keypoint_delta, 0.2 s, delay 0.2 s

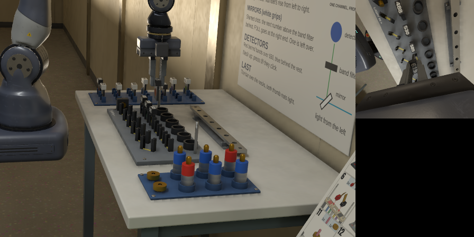R -35 351 1485, 0 100 1, 96 -1 27, 15. Base. Camera 505, 2 29 96, 100 -6 0

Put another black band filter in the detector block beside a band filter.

R509544469515500503487500495 B500500500
